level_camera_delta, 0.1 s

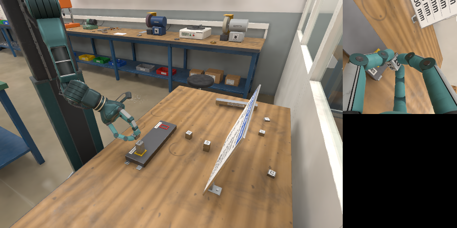R -140 424 525, 74 55 -39, -15 -43 -89, 13, tips 0 -20 152, 3 2 150, -18 11 152. Base. Camera 540, -1 55 84, 100 1 0

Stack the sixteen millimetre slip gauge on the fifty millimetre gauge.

R510509494499500498487t500506497i499500500m508494496
